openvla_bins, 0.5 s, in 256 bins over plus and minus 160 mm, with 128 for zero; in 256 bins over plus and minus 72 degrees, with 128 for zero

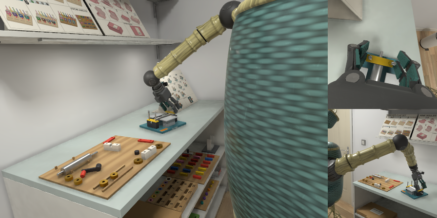R 45 -7 1281, 47 67 58, 69 12 -71, 75. Base. Camera 395, -7 -97 -24

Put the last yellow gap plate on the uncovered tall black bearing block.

129 137 130 128 128 128 149 128 128 128
